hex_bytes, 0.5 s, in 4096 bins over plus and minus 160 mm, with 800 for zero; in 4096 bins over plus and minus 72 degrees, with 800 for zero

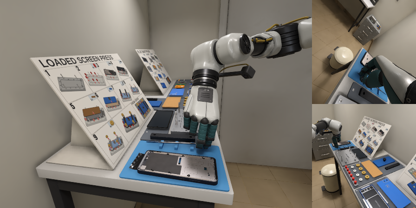R 105 222 357, -11 99 9, -22 6 -97, 0, tips 14 41 124, 23 52 125, 5 53 125, -10 43 56, -22 42 51. Base. Camera 240, -2 31 95, 100 6 0

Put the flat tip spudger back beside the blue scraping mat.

8047FF826800800800FFF7FE7A382380D82C80D80282280E800800800800800800800800800
